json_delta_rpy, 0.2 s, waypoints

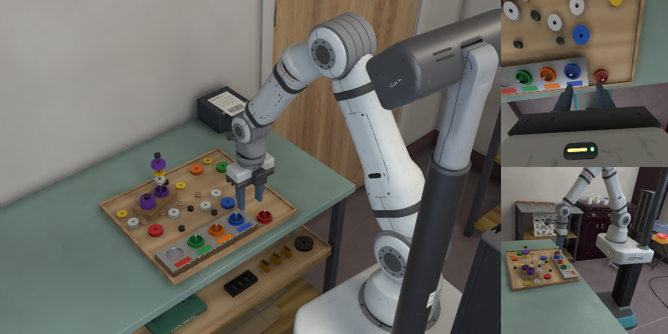R 503 63 95, 0 1 -100, 4 -100 -1, 44. Base. Camera -476 750 1161, 64 -45 -63, -57 -82 0

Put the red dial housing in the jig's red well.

{"arm": {"position": {"x": -2.4, "y": -43.5, "z": -22.3}, "rotation": {"roll": -0.5, "pitch": -0.1, "yaw": 2.4}}, "base": {"forward": -0.1, "left": 0.0, "turn_left": 0.0}}
